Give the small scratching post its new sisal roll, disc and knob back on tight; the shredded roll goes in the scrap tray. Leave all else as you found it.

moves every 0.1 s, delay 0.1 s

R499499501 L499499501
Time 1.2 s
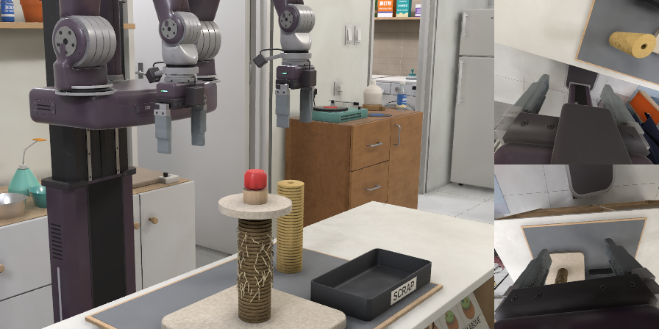C512 R468564566499600500557500582094e440445583 L529557614500600499443500418094e498446646

B502495498
B505482492
B510467486
B513458482
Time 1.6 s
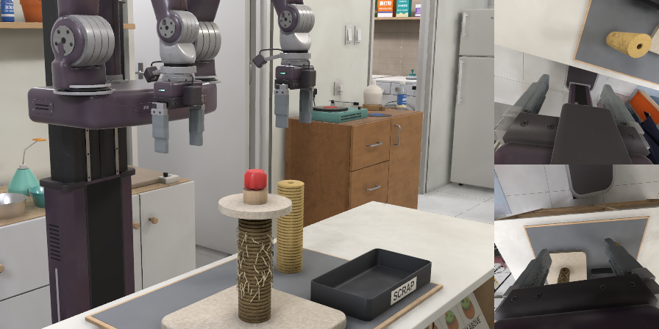C512 R466563563499600499558501581094e439445580 L528557610500600499442499419094e497446642

B513459483
B509468487
B505483493
hold
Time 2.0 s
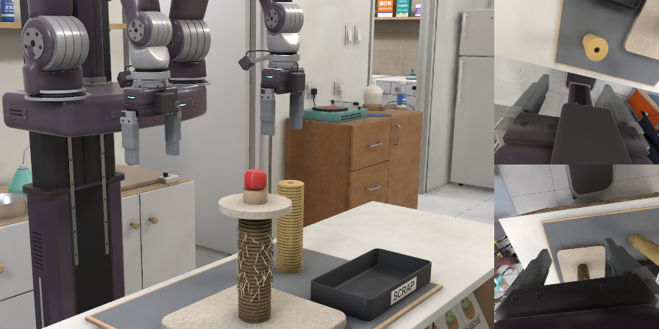C512 R456564542500600501562499579094e430445564 L520557587501600500438501421094e492446623

hold
hold
hold
hold
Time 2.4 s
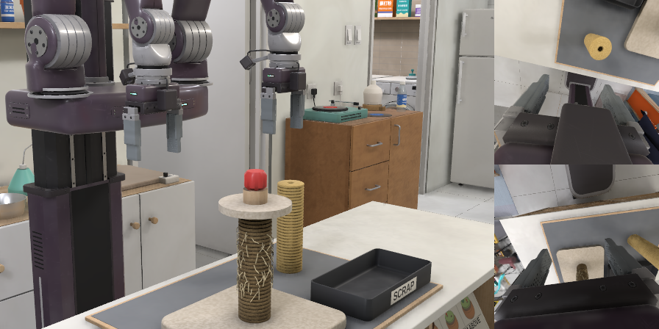C512 R457563546499600500562501579094e430444563 L521557590500600499438499421094e492446622

hold
hold
hold
hold
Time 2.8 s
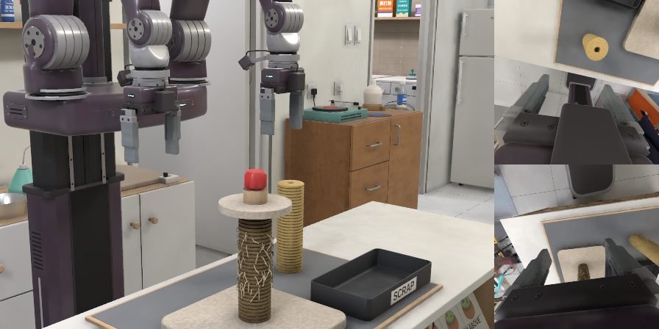C512 R456564544499600500562500579094e430445562 L521557589500600500438500421094e491446622

hold
R505499495500502500482
R512497488500504500500
R523495478500507500500
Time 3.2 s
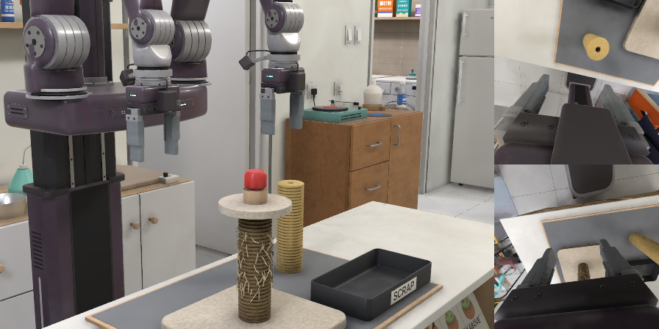C512 R458563543499600500563500578076e430445562 L521557589500600499438500421094e492446622

R533494471500509500500
R539493466500510499500
R540493464499510499500
R540493464499510499500
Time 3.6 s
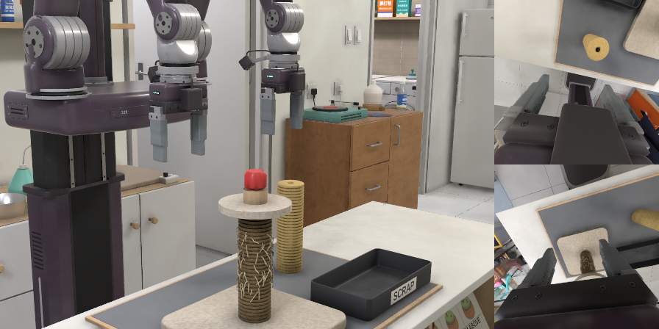C512 R472561530499600501573500569076e437448556 L521557589500600499438500421094e491446622

R540493464499510499500
R539492464499509499500
R537493467499508499500
R528495475499507499500
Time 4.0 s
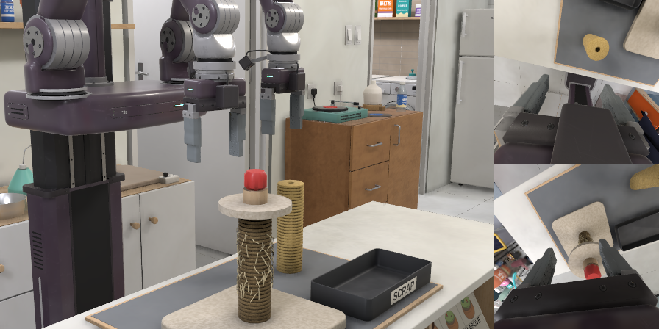C512 R489558515499600500581500558076e446455548 L521557589500600499438500421094e491446622

R518497484499505499500
R508497492
hold
hold
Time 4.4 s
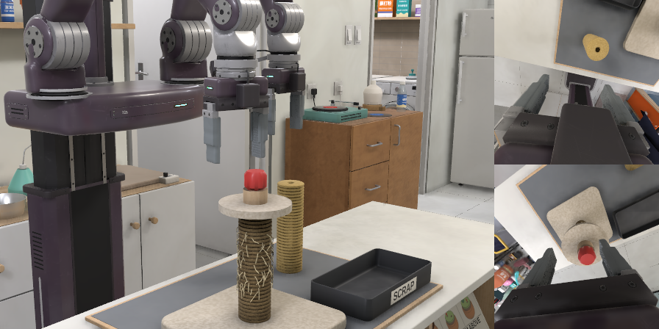C512 R495557508500600500585500553076e451460543 L521557589500600499438500421094e491446622

hold
hold
hold
hold
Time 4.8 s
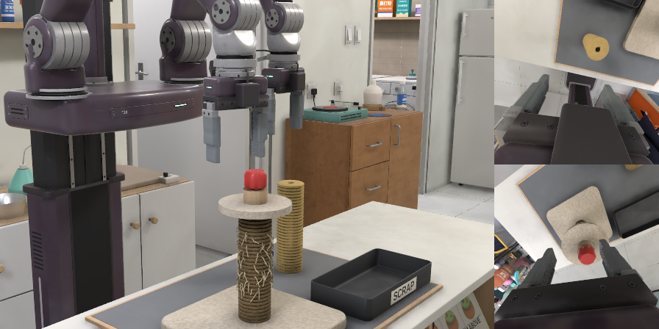C512 R495557508500600500585500553076e451459544 L521557589500600499438500421094e491446622

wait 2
R503501499
R508503496
R514508492
R517513490500499500478
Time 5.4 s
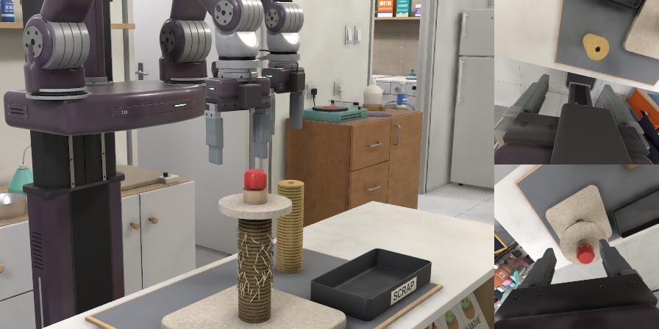C512 R497558508500600500585500553076e452461543 L521557589500600499438500421094e491446622

R514516491
R508516495
R503514498
R500511500
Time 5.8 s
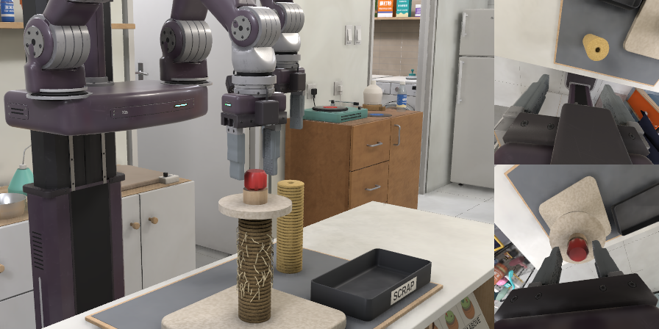C512 R503564504499600500584500554054e457468539 L521557589500600499438500421094e491446622

R499507501
hold
hold
R499499501500500500460
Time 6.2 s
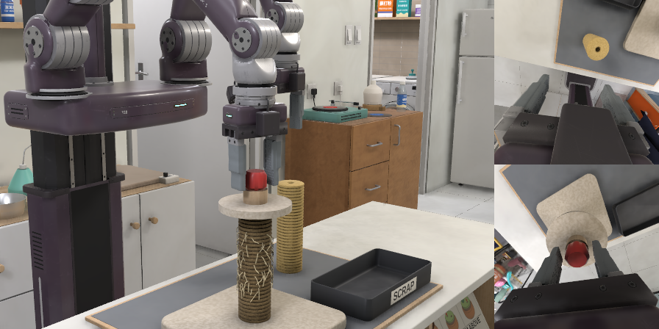C512 R503568504500600500584500554054e458470539 L521557589500600499438500421094e491446622

R499499501500500500460
R499499501500500500461
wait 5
R498498501
hold
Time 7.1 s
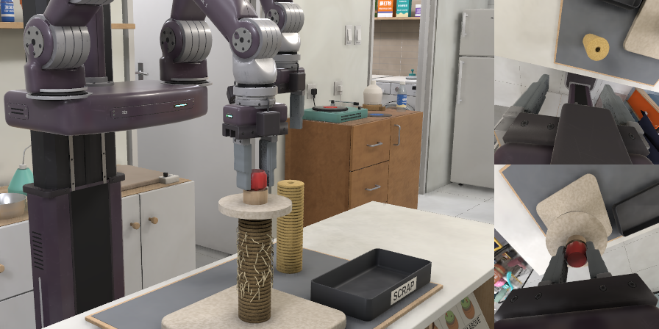C512 R503568504500600500584500554035e458470539 L521557589500600499438500421094e491446622

hold
hold
R498498501500478500500
R498498501500455500500
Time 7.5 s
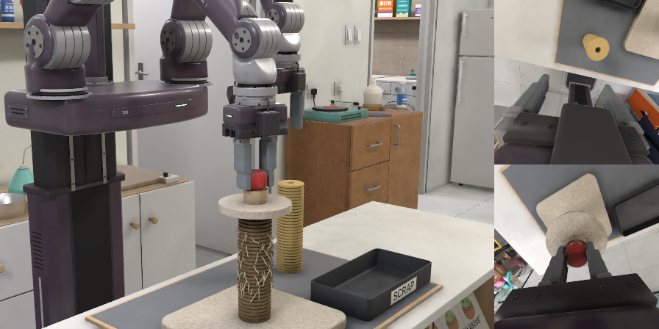C512 R503568504500600500584500554035e458470539 L521557589500600499438500421094e491446622

R498498501500444500500
R498498501499443500500
R498498501499442500500
R498498501499442500500
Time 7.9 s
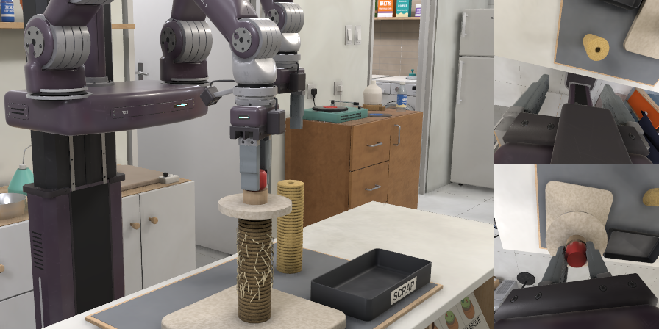C512 R503568504500600500529500596035e458470539 L521557589500600499438500421094e491446622

R498498501499443500500
R498498501499443500500
R498498501499443500500
R498498501499443500500
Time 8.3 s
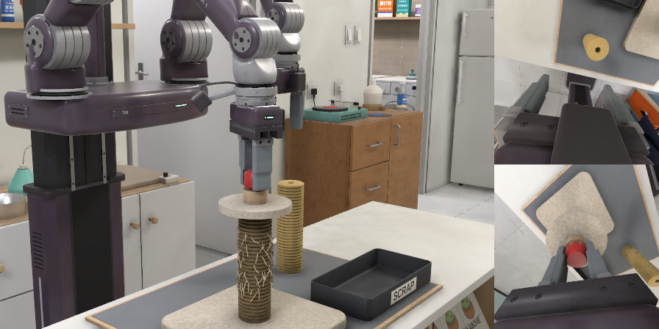C512 R503568504500600501441499581035e458470538 L521557589500600499438500421094e491446622

R498498501499442499500
R498498501499442499500
R498498501499443499500
R498498501499443499500
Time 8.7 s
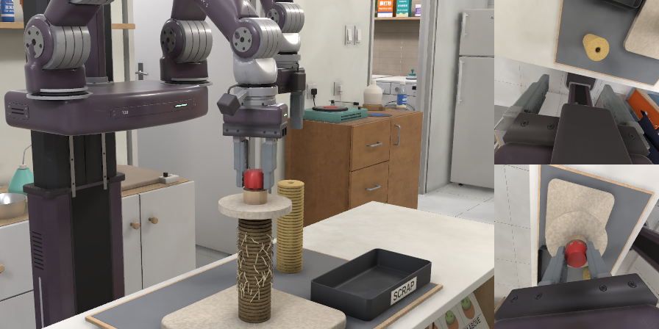C512 R503568504499600500402499521035e458470539 L521557589500600499438500421094e491446622

R498498501499442499500
R498498501500446500500
R498498501500466500500
R498498501500487500500
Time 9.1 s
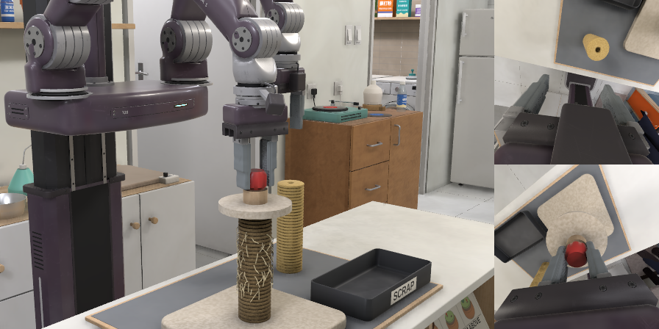C512 R503567504500600500417500444034e458470539 L521557589500600499438500421094e491446622

R498498501500497500500
hold
hold
R499499501
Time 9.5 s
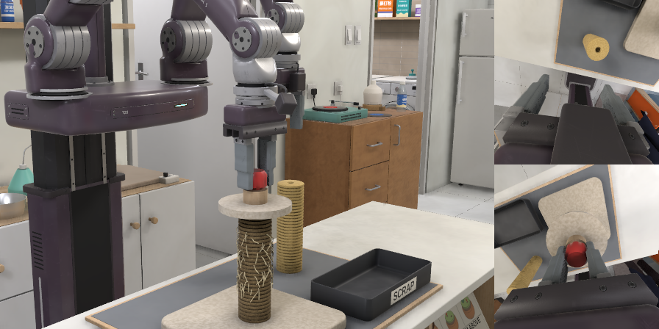C512 R503567504500600500424500435034e458470539 L521557589500600499438500421094e491446622

hold
hold
hold
R499499501500500500511
hold
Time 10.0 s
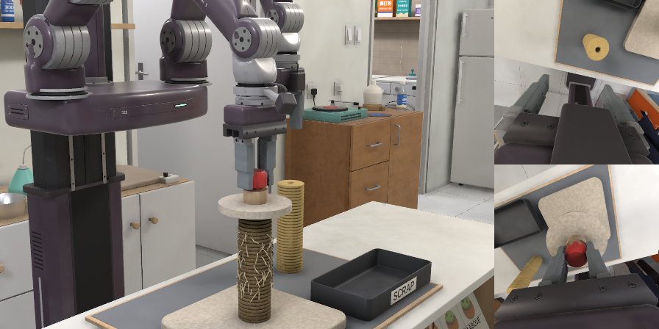C512 R503567504500600500424500435034e458470539 L521557589500600499438500421094e491446622

hold
hold
R499499500500502500500
R499499500500519500500
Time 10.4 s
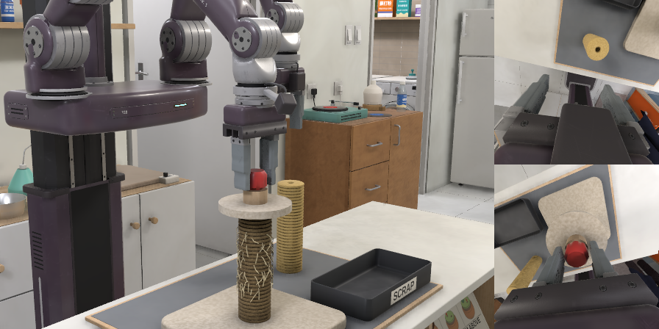C512 R503567504500600500424500435045e458470539 L521557589500600499438500421094e491446622

R498498501500541500500
R498498501500554500500
R499499501500557500500
R499499501500558500500
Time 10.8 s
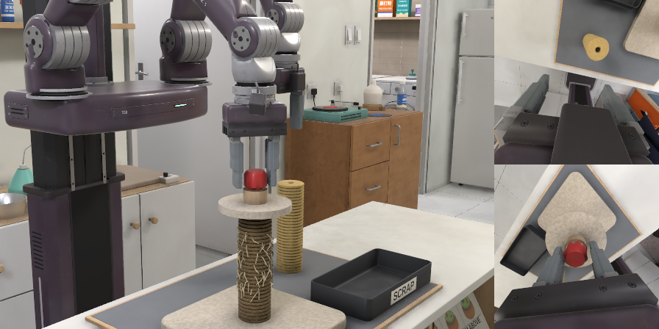C512 R503567504500600500401500489045e458470539 L521557589500600499438500421094e491446622

R499499501501558500500
R499499501501557500500
R499499501500557500500
R500499501500558500500
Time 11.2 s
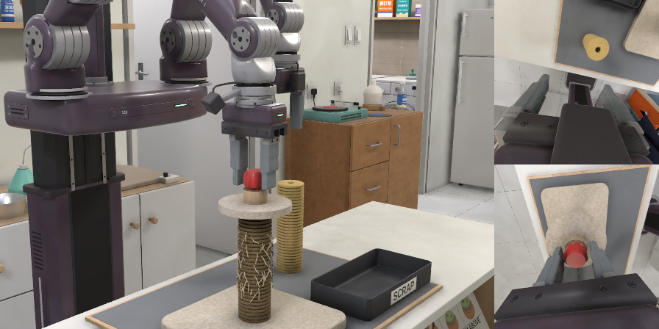C512 R503567504500600500425500566045e458470538 L521557589500600499438500421094e491446622

R499499501500558500500
R499499501501558500500
R499499501501558500500
R499499500501558500500
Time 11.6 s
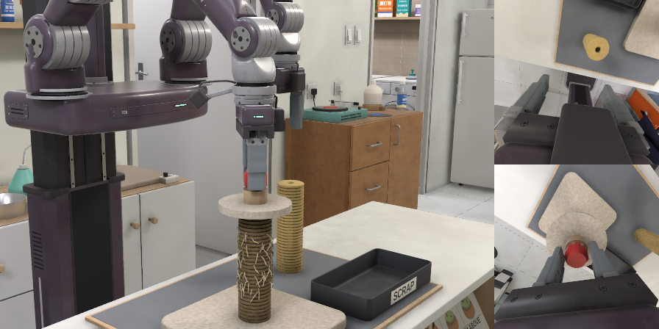C512 R503567504500600500499500600045e458470539 L521557589500600499438500421094e491446622

R499499500500557500500
R500499501500557500500
R500499501500558500500
R499499501501558500500
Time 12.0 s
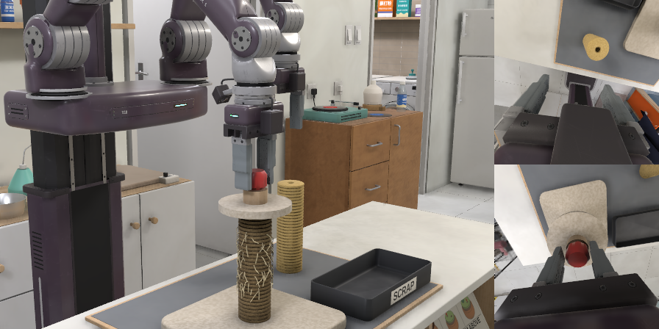C512 R503567504500600500574500568045e458470539 L521557589500600499438500421094e491446622

R499499501501558500500
R499499501500557500500
R499499501500557500500
R499499501500558499500
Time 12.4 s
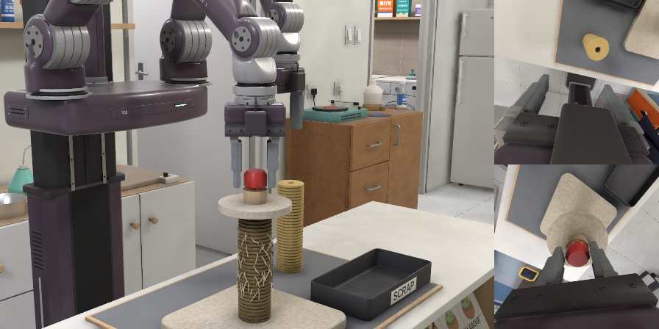C512 R503567504499600500600501491045e458470538 L521557589500600499438500421094e491446622

R499499501500558499500
R499499501500558500500
R499499501501558500500
R500499500500557500500
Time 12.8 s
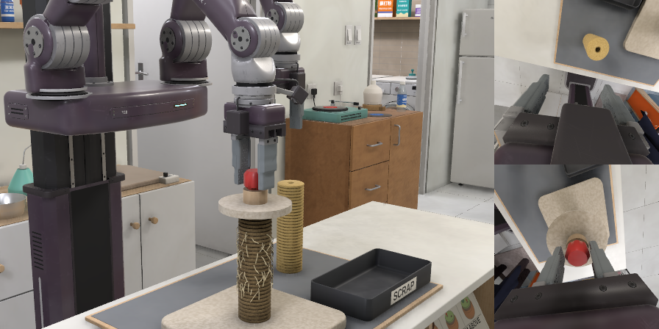C512 R503567504500600500560500420045e458470539 L521557589500600499438500421094e491446622

R500499500500557500500
R499499501500558500500
R499499501500557500500
R499499501500539500500
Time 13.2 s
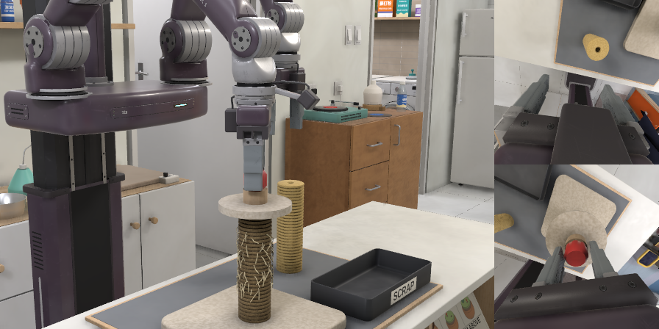C512 R503567504500600500480500402045e458470539 L521557589500600499438500421094e491446622

R499499501500516500500
hold
R499499501500500500460
R500499501500500500460
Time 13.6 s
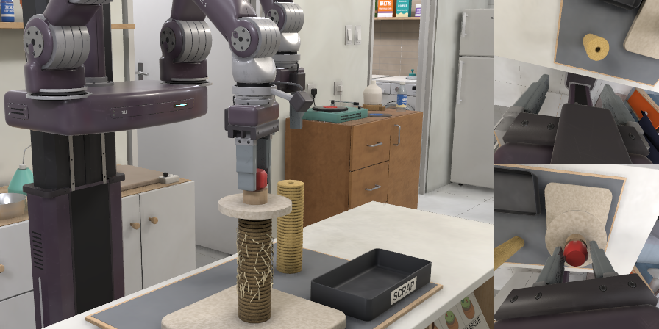C512 R503567504500600500457500410045e458470539 L521557589500600499438500421094e491446622

R499499500500500500464
hold
R499499500500498500500
R499499500500481500500
R499499500500459500500
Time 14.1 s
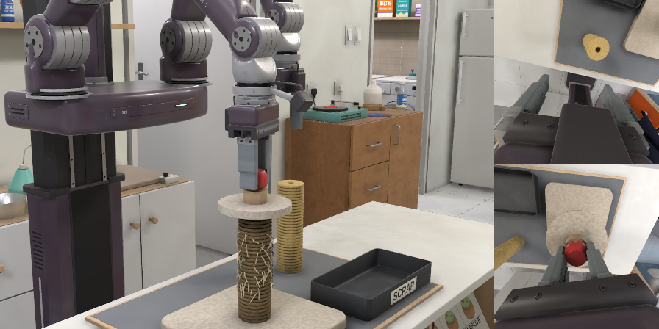C512 R503567504500600500458500409036e458470539 L521557589500600499438500421094e491446622

R499499500499446500500
R499499500499443499500
R499499501499442499500
R499499501499442500500
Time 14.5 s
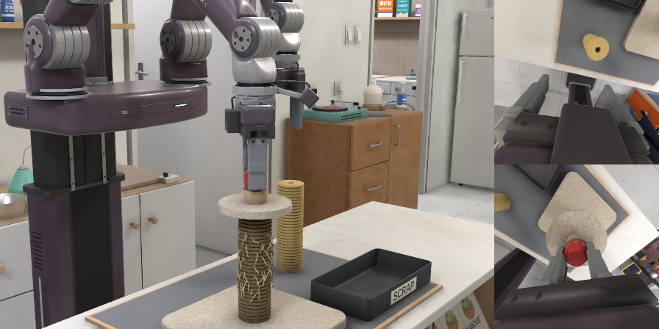C512 R503567504500600500525500403036e458470539 L521557589500600499438500421094e491446622

R499499501499442500500
R499499501499442500500
R499499502499442500500
R498499502499442500500
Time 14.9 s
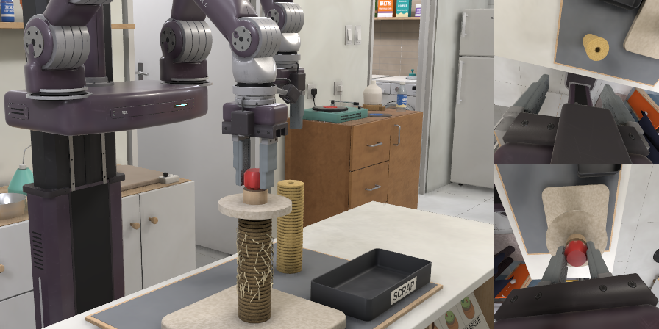C512 R503567503500600501589501454036e458470538 L521557589500600499438500421094e491446622

R498499502499442499500
R498499502499442499500
R498499502500442499500
R497499502500442500500
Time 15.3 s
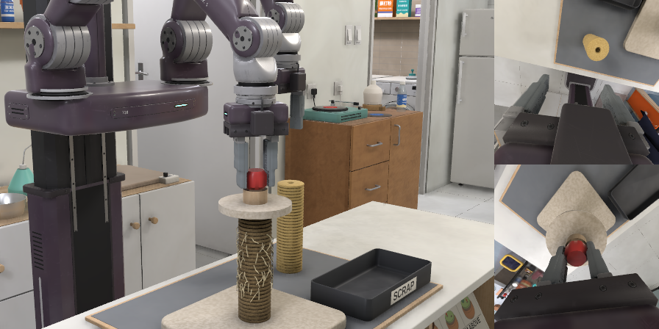C512 R503567503500600500594500535036e458470539 L521557589500600499438500421094e491446622

R497499502500442500500
R497499502500442500500
R497499501500442500500
R497499501499443500500
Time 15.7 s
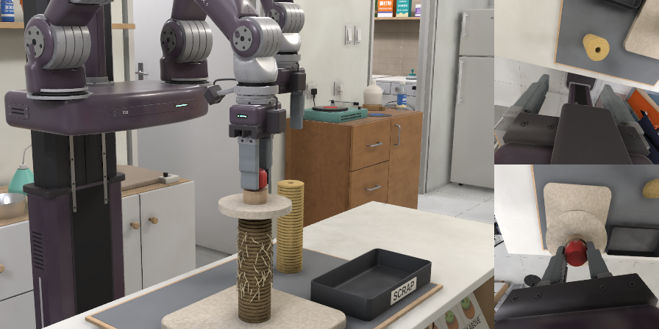C512 R504567503500600500536500593036e458470539 L521557589500600499438500421094e491446622

R496499501499443500500
R496499500499442500500
R496499500499442500500
R497499500499442500500
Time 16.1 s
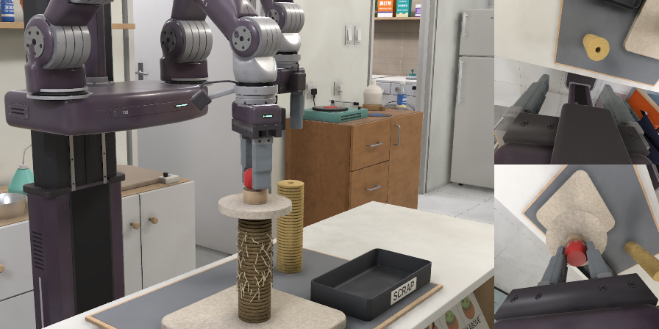C512 R504567504500600501455500589036e458470539 L521557589500600499438500421094e491446622

R497499500499442500500
R497499499498443500500
R497499499498442500500
R497499499499442499500
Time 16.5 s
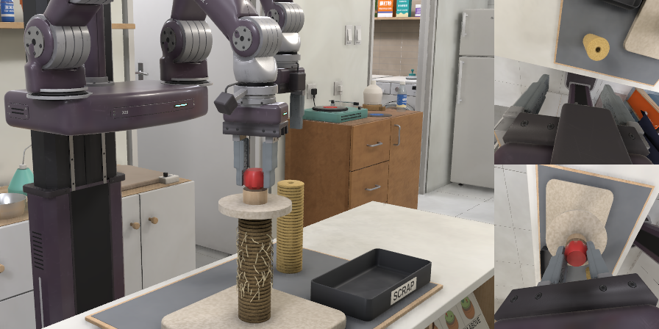C512 R503567504500600501404499527036e458470539 L521557589500600499438500421094e491446622

R498499499499442499500
R498499499499444499500
R498499499499461499500
R499499499499483499500
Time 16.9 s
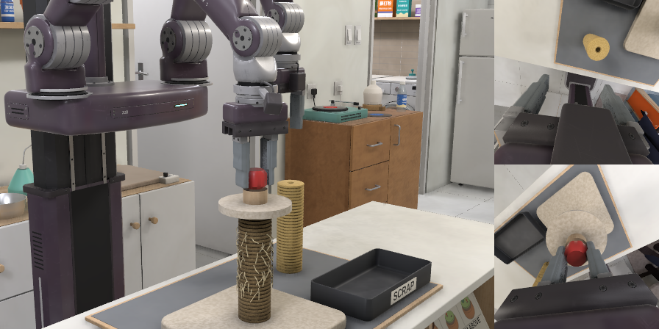C512 R503567504499600500415500447036e458470539 L521557589500600499438500421094e491446622

hold
hold
R499499499500501499510
hold
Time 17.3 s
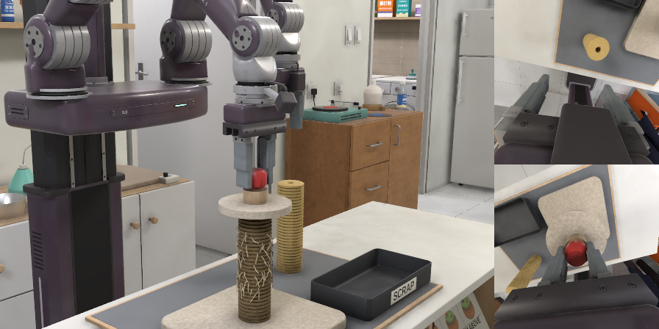C512 R503567504499600500424500435036e458470539 L521557589500600499438500421094e491446622

R499499500500502500500
R499499501500519500500
R499499501500541500500
R499499501500554500500
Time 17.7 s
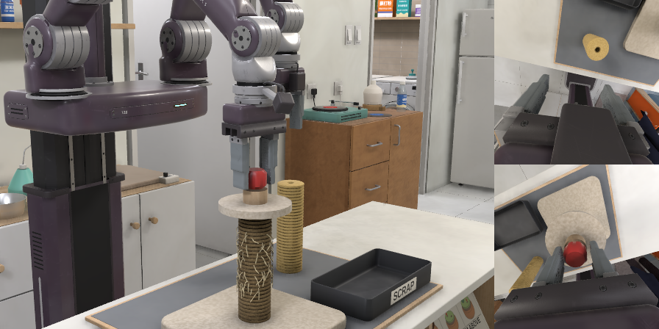C512 R503567503500600500418500443046e458470539 L521557589500600499438500421094e491446622

R499499501500557500500
R500499501500558500500
R500499501500558500500
R499499501500558500500
